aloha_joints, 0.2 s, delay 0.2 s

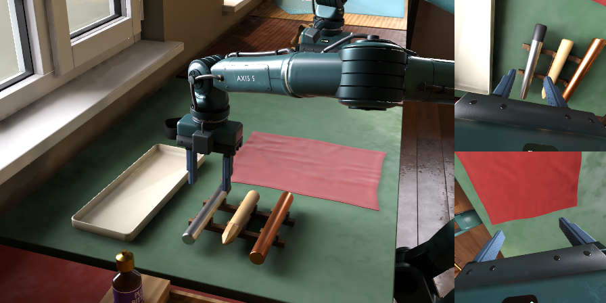R joints 105 33 -98 104 102 -88 -19, 434 -107 952, 0 -1 -100, 100 -1 0, 110. L joints 102 36 -118 68 107 -75 -63, 575 279 870, 0 0 -100, -100 2 0, 56. Torso joints 329. Base. Camera 279 1093 1380, 27 -85 -46, -95 -32 2
[1.782, 0.629, -2.054, 1.192, 1.868, -1.309, -1.108, 0.51, 1.831, 0.573, -1.711, 1.814, 1.780, -1.528, -0.339, 1.00, 0.329, 0.000, 0.000, 0.000]

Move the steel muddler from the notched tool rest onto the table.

[1.773, 0.629, -2.053, 1.194, 1.860, -1.298, -1.104, 0.51, 1.831, 0.573, -1.711, 1.813, 1.781, -1.528, -0.340, 1.00, 0.329, 0.000, 0.000, 0.000]
